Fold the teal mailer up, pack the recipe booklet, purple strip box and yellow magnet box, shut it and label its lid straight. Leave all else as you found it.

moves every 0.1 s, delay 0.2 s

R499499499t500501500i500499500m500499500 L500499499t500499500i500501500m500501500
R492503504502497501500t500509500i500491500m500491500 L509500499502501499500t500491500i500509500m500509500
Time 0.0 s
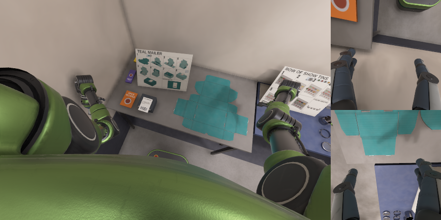C567 R658706328500600500524500597126t500425646i512574647m488574647e607621285 L384714342500600500476500403126t500575645i512426647m488426647e434647287

R480508511504492502500t500512500i500488500m500488500 L523501500506503497500t500488500i500512500m500512500
R463516519507485504500t500511500i500489500m500489500 L542502499509505495500t500489500i500511500m500511500
R448521526510479506500t500510499i500490499m500490499 L557502497511506494500t500489500i500511500m500511500
R437525528512475507500t500511500i500489500m500489500 L568502493512506494500t500489500i500511500m500511500
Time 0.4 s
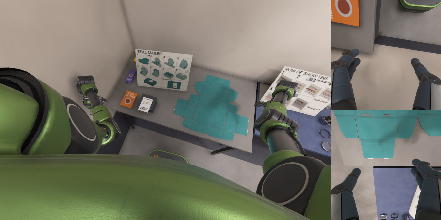C568 R654708331498600503518498598112t500435646i512564647m488564647e605622285 L389715342502600504474504404113t500566646i512436647m488436647e436648285

R431525527513472507500t500511500i500489500m500489500 L574502489513506494500t500489500i500511500m500511500
R426523523513471508500t500512500i500488500m500488500 L576501487512506494500t500489500i500511500m500511500
R423521518513470508500t500511500i500489500m500489500 L577501485512506493500t500489500i500511500m500511500
R421518512513469508500t500511500i500489500m500489500 L577502484511506493500t500489500i500511500m500511500
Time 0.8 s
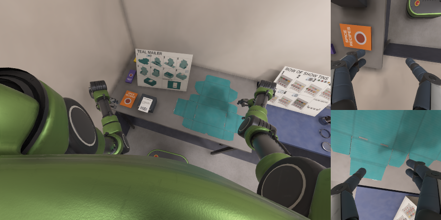C568 R631717341487598514488485598087t500447646i512551647m488551647e592632282 L413716341509598518468520407087t500553646i512448647m488448647e446652270

R420516506513468508500t500511500i500488500m500488500 L576502482510505494500t500489500i500511500m500511500
R420513499513468508500t500512500i500488500m500488500 L576502480509505494500t500489500i500512500m500512500
R420510493513467507500t500512500i500488500m500488500 L575501478509505494500t500488500i500512500m500512500
R420507486513466507500t500512500i500489500m500489500 L574502475509505494500t500495499i500504499m500504499
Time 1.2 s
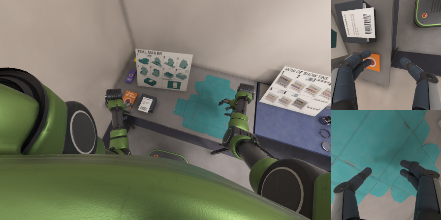C567 R603723346471594521455468583060t500461646i512538647m488538647e578641274 L440716336516594529463533413062t500540646i512461647m488461647e453653252

R421504480512465507500t500509498i500493499m500493499 L574501472509504494500t500484496i500512498m500512498
R423501473512465507500t500504500i500496500m500496500 L573502469509504495500t500496499i500503499m500503499
R427498468512466506500t500508498i500493499m500493499 L571501466508504495500t500486497i500511498m500511498
R436496467511469506500t500516495i500487497m500487497 L569502463508505494500t500504502i500499501m500499501
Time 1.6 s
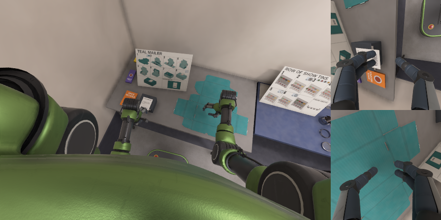C567 R575726341455588518429453553036t500474645i512526647m488526647e566649260 L467717328523590538461544419037t500527644i512472646m488472646e449650237

R448495470509473505500t500504499i500496499m500496499 L568502460508505494500
R466496478506481504500t500494502i500503501m500503501 L567502457509505494500
R483498488i500507502m500507502 L565502454509505494500
L563503452509506494500
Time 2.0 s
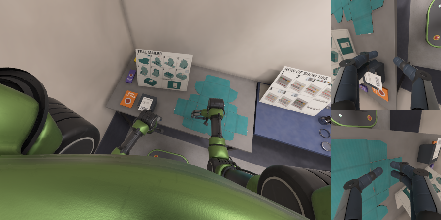C567 R553724330445583510419444518018t500483643i512518645m488518645e560652245 L491717316529584546459554426036t500527645i512474646m488474646e435647234

L561503449509506494500
L559503447510506493500
L556503445510507493500
L547503448510507493500
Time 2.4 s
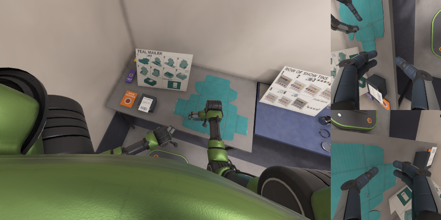C567 R550724328443582508419442513033t500474646i512524647m488524647e559653241 L514718299537576553459565436039t500529646i512473647m488473647e422647246

L537502453509506494500
L524502466507504496500
L512501481
L504500493
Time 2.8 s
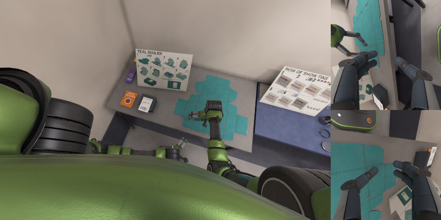C567 R550724328443582508419442513033t500474646i512524647m488524647e559653241 L529718282546566559460575448039t500529646i512473647m488473647e426649260

hold
hold
hold
hold
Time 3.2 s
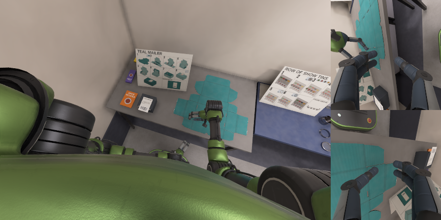C567 R550724328443582508419442513033t500474646i512524647m488524647e559653241 L531719280548564560460577450039t500529646i512473647m488473647e428650263

R499499499
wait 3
B501499500
B508495498
B519487495
R502501500500500500500 B531478492
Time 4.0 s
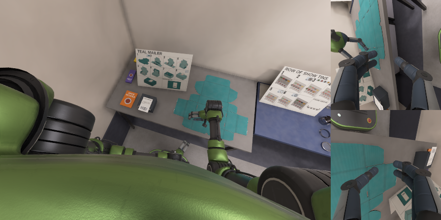C567 R550724328443582508419442513033t500474646i512524647m488524647e559653241 L531719280548564560460577450039t500529646i512473647m488473647e428650263

R505502503 B540472489
B546468488
B548466487
B546467488
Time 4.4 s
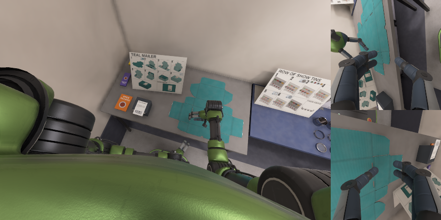C567 R552724329444582509419443513033t500474646i512524647m488524647e562653243 L533718281548564560460577450039t500529646i512473647m488473647e431650264

B540472489
B531479492
B519487495
B507495498
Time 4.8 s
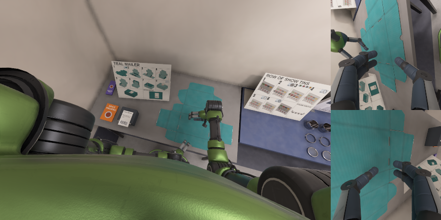C568 R549724327443582508419442513033t500474646i512524647m488524647e557653239 L530719279547565560459576449039t500529646i512473647m488473647e426650261

hold
hold
hold
hold
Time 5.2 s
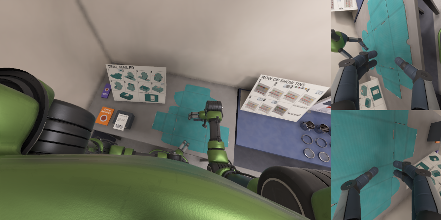C568 R549724327443582509419442513033t500474646i512524647m488524647e558653239 L530719279548564560460576450039t500529646i512473647m488473647e427650262

hold
hold
hold
hold
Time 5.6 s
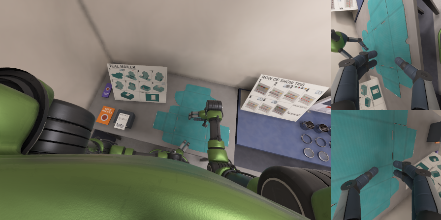C567 R550724328443582509419442513033t500474646i512524647m488524647e559653241 L531719280548564560460577450039t500529646i512473647m488473647e428650263

L499500498
R500500499 L499504499
L500509500
L500511500
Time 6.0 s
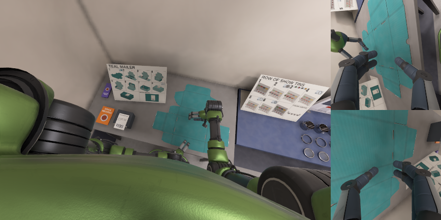C567 R550724328443582509419442513033t500474646i512524647m488524647e559653241 L531719279548564560460577450039t500529646i512473647m488473647e428650263

L500511499
L500511499
R500499498 L500510498
L500510498
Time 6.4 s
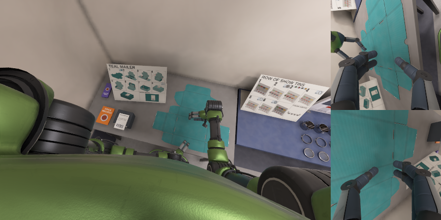C567 R550724328443582509419442513033t500474646i512524647m488524647e559653241 L531722280548564560460577450039t500529646i512473647m488473647e429650262

L500510499
L500511499
L500510499
L499511499
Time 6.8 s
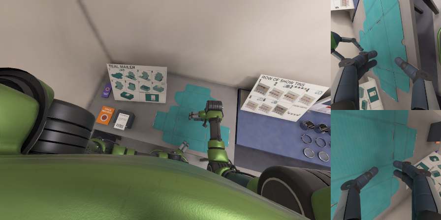C567 R551724328443582509419443513033t500474646i512524647m488524647e559653241 L532726279548564560460577450039t500529646i512473647m488473647e430650263

L499511499
L499509499
hold
L500501499
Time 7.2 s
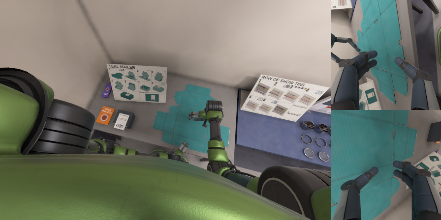C567 R551724328443582509419442513033t500474646i512524647m488524647e559653241 L531730279548564560460577450039t500529646i512473647m488473647e431651262

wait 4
L500499498
hold
hold
hold
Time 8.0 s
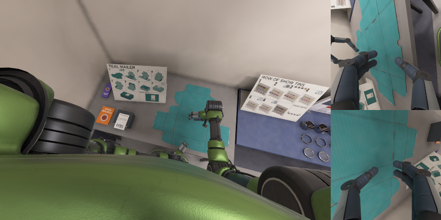C567 R551724328443582509419442513033t500474646i512524647m488524647e559653241 L532731279548564560460577450039t500529646i512473647m488473647e432651262

R501511499
R502524499
R503533499
R503534499
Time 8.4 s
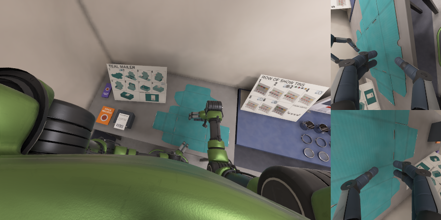C567 R551726328443582508419442513033t500474646i512524647m488524647e559653241 L532731279548564560460577450039t500529646i512473647m488473647e432651262

R502529499
R501522498
R500517499501500499500
R500514499
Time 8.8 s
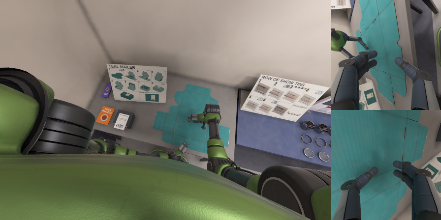C567 R552738328443582508419442513033t500474646i512524647m488524647e560652244 L532731279548564560460577450039t500529646i512473647m488473647e432651262

R499514499
R499513499
R499511498
R498508498t500492503
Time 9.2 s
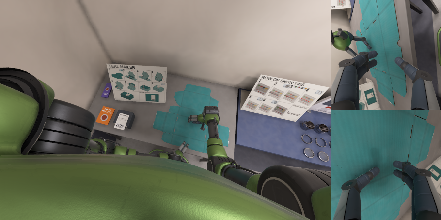C567 R552742328444582509419443512028t500479644i512524647m488524647e560652247 L532731279548564560460577450039t500529646i512473647m488473647e432651263

Rt500489504
Rt500486504
Rt500484505
Rt500482505 L500501500
R497507499t500480505 L501510501
R496508499t500478505 L503520501
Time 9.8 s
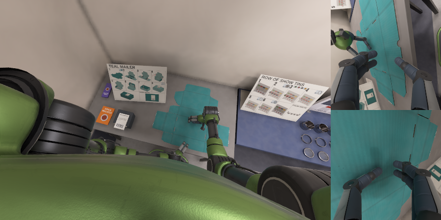C567 R552743329444582509419443512024t500483643i512524647m488524647e560652248 L532731279548564560460577450039t500529646i512473647m488473647e432651263

Rt500477505 L504526503
Rt500475506 L504525505
R497509499t500473506 L502518508500501500500
Rt500472506 L502509509
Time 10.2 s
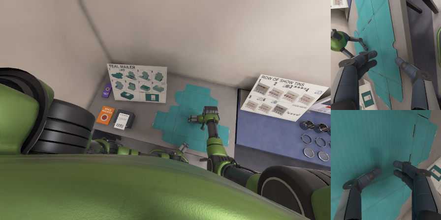C567 R553743329444582509418443512025t500483643i512524647m488524647e560652249 L533738280548564560460577450039t500529646i512473647m488473647e435651263

Rt500470505 L502502510
Rt500468505 L502500510
Rt500467505 L502500508
Rt500466505 L501499506t500501500
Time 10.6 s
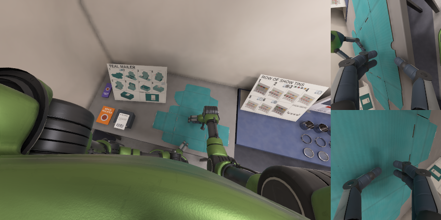C567 R553743329444582509418443512025t500482643i512524647m488524647e560652249 L534741283548564560459577451038t500528645i512473647m488473647e438652262

Rt500466504 L501494506
Rt500465504 L501488506
Rt500464504 L501481508
Rt500463503 L502477510t500496500
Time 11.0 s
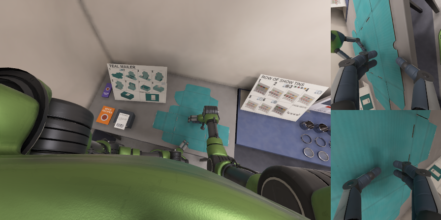C567 R553743330444582509418443512026t500481644i512524647m488524647e560652249 L534740284548564559459576450042t500532646i512473647m488473647e438652262

L504474515t500494499
Rt500462503 L505473519t500496500
Rt500462503 L505474525t500499500
L504478530
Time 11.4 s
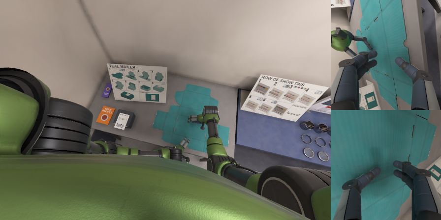C567 R553743329444582509418443512027t500480644i512524647m488524647e561652249 L535732288548564559459577450039t500529645i512473647m488473647e435651261

L502487536t500501500
Rt500462502 L500495539
L499504541
L498510540
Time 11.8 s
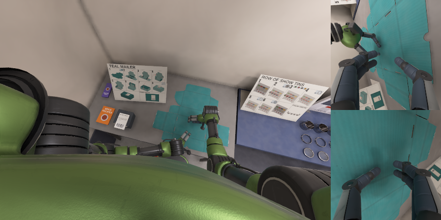C567 R553743329444582509419443512027t500480644i512524647m488524647e561652249 L536725298548564559459577450039t500529646i512473647m488473647e435651259

L497514538
L497516533
L498512522
hold
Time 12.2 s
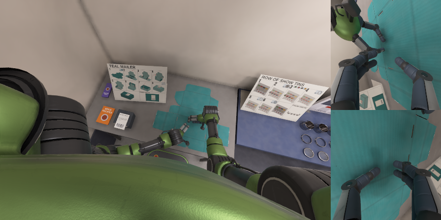C567 R552743329444582509419443512028t500479643i512524647m488524647e561652249 L535728312549564559459577450039t500529646i512473647m488473647e439652256

L501502503
hold
hold
hold
hold
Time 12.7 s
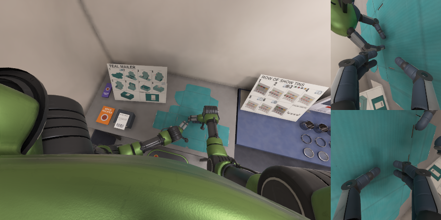C567 R552743329444582509419443512028t500479643i512524647m488524647e561652249 L534730315548564560460577451039t500529646i512473647m488473647e441652256

L502501503
hold
L502502503
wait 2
L501500501
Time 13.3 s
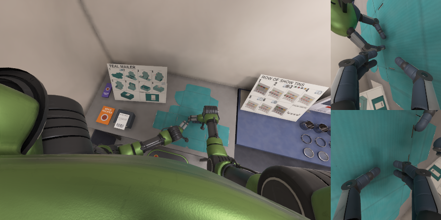C567 R552743329444582509419443512028t500479643i512524647m488524647e561652249 L534731316548564560459577451039t500529646i512473647m488473647e442652257

hold
L501492498
L500482493
L500482480
L499491464
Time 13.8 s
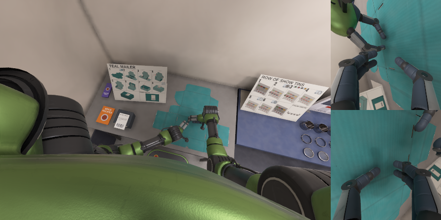C567 R552743329444582509419443512028t500479643i512524647m488524647e561652249 L534730315548564560460577450039t500529646i512473647m488473647e442652257

L498502452
L498506447
L498507446
L499507447499501500500
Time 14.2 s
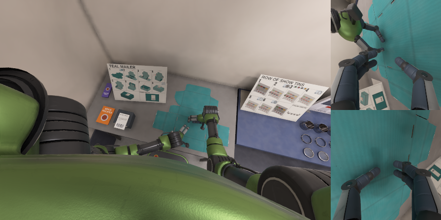C567 R552743329444582509419443512028t500479643i512524647m488524647e561652249 L534726304548564560459577450039t500529646i512473647m488473647e436651257

L499511455
L499515467
L500520481
L501523493
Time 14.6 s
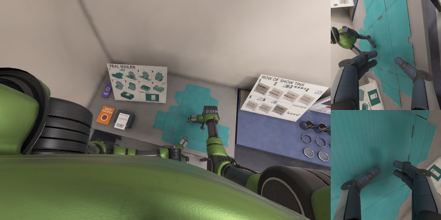C567 R552743329444582509419443512028t500479643i512524647m488524647e561652249 L533728286548564560459577451039t500529646i512473647m488473647e432651262

L502526501
L502527505
L502522507
L503512509
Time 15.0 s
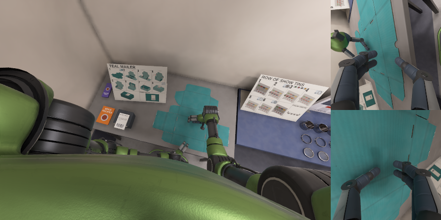C567 R552743329444582509419443512028t500479643i512524647m488524647e561652249 L533736281548564560459577451039t500529646i512473647m488473647e435651263

L504504511
L504501512
L503501510
hold
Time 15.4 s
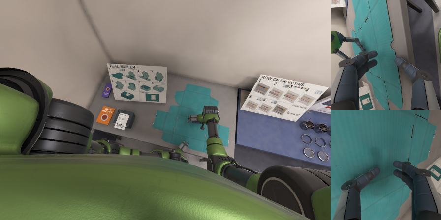C567 R552743330444582509419443512028t500479643i512524647m488524647e561652249 L533741284549564559459577450038t500528645i512473647m488473647e438652262

L502496507
L502488508
L503480510
L504474513t500495500
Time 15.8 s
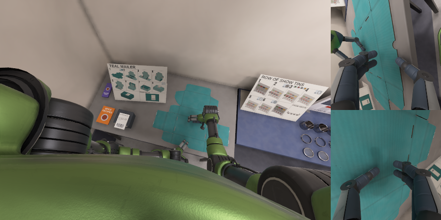C567 R552743330444582510418443512030t500477644i512524647m488524647e561652250 L534740285548565559459576450041t500531646i512473647m488473647e438652262

L506470519t500492499
Rt500465503 L508469526t500489499
L506474534t500494499
L503482540t500499500
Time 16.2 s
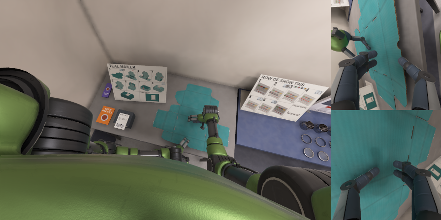C567 R553742330444582510418443512030t500477644i512524647m488524647e561652249 L535732288548565559459576450043t500533646i512473647m488473647e435651261

L500493544t500502500
L499503546
L497512544501500500500
L497518540
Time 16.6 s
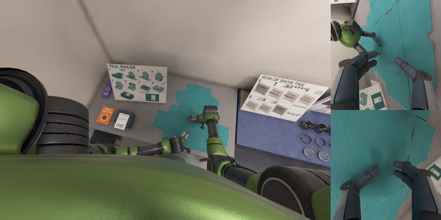C567 R552742330444583510418444512030t500477644i512524647m488524647e561652249 L536725301549565559459576450038t500527645i512473647m488473647e436651257

L497516529
hold
L500503506
hold
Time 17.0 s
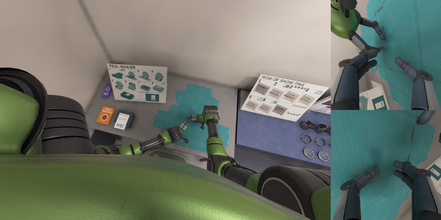C567 R552742330444583510418444512030t500477644i512524647m488524647e561652249 L534730315549564559459577451039t500529646i512473647m488473647e441652256

hold
Rt500466503 L501489496
L501480490
L499483475
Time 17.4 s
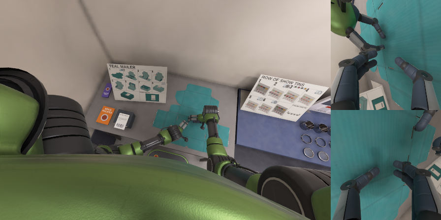C567 R553742330444583510418444512030t500477644i512524647m488524647e561652249 L534730316549564559459577451039t500529646i512473647m488473647e442652256

L498494460
L497504450500501500500
L497507447
L497508447
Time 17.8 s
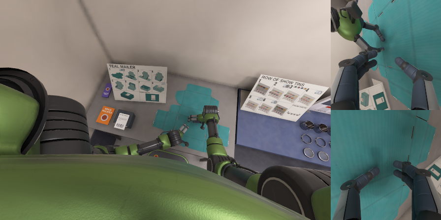C567 R553742330444583510418444512030t500478644i512524647m488524647e561652249 L534726306549564559459577451039t500529646i512473647m488473647e437652256

L498508449499501500500
L498512459499502500500
L499516472
L500521486
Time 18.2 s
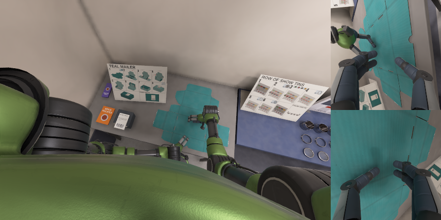C567 R553742330444583510418444512030t500478644i512524647m488524647e561652249 L532728287549564559459577451039t500529646i512473647m488473647e432651260

L501523496
L502526502
L502526505
L503519508
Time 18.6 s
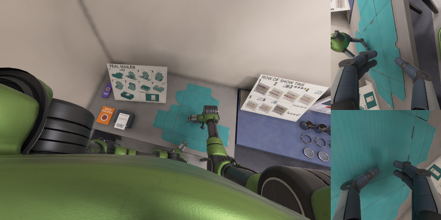C567 R553742330444583510418444512030t500478644i512524647m488524647e561652249 L532735282550564558458577452039t500529646i512473647m488473647e433651262

L503510510
L504503511
L504501511
L503501509
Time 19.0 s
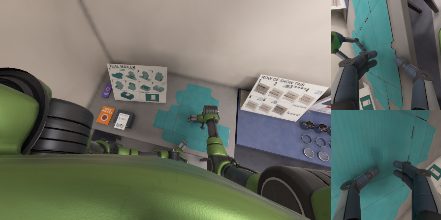C567 R553742330444583510418444512030t500478644i512524647m488524647e561652249 L533741285550564558458577452038t500528645i512473647m488473647e436652262

L503500509
Rt500467503 L503494509
L503486510
L503478512t500496500
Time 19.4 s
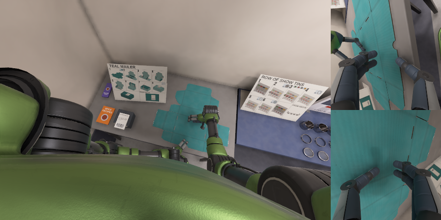C567 R553742331444582510418443512030t500477644i512524647m488524647e561652250 L533740286550565557458576450042t500531645i512473647m488473647e437652262

L504473515t500492500
L507470522t500489499
L509470529t500486499
L509475539t500483498
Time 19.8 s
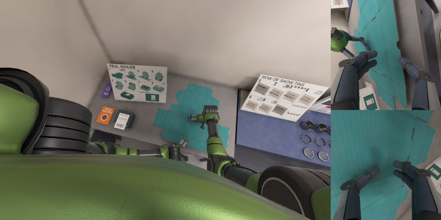C567 R553742331444582510418443512030t500477644i512524647m488524647e561652249 L533733288549566557458575450049t500538647i512473647m488473647e434651260

L507484547t500482498
L505498553t500485498
Rt500470503 L502510553
L499515545t500505501
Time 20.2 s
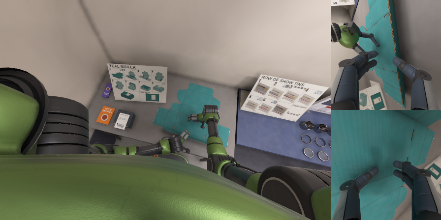C567 R553742332445583511418444511032t500476644i512524647m488524647e561652250 L535725301550566557457575450032t500522644i512473647m488473647e435651258

L497517537t500508501
Rt500469504 L497513524t500508501
hold
hold
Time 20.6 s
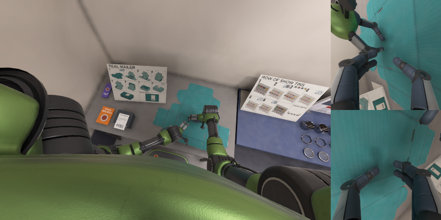C567 R553742331445583510418444511030t500477644i512524647m488524647e560652248 L534730315550565558458576451036t500526645i512473647m488473647e440652255

hold
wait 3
L500500499
Rt500468503
hold
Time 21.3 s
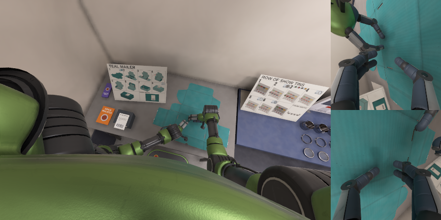C567 R553742331445583511418444511030t500477644i512524647m488524647e560652248 L534731317550564558458577451039t500528645i512473647m488473647e442652256

hold
R497513492498502502500 L498488490
R498513494498504502500 L497479478
R499512497498506502500 L495480463500501500500
R500511498498506501500 L494489452
